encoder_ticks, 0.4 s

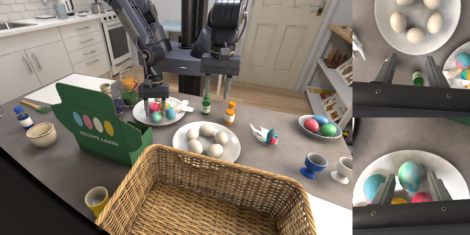R joints -16 67 16 93 -67 37 60, 472 51 41, 18 7 -98, 36 -93 0, 53. L joints -10 31 -22 104 -13 41 8, 462 277 171, 5 1 -100, 14 -99 0, 47. Torso joints 545. Base. Camera 988 353 454, -75 -31 -59, -38 93 -1
1866,2812,2232,3111,1282,2467,2736,53,1935,2397,1795,3237,1899,2514,2140,47,545,0,0,2048

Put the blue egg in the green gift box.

1866,2827,2223,3103,1274,2452,2741,45,1935,2397,1795,3237,1899,2514,2139,47,545,0,0,2048
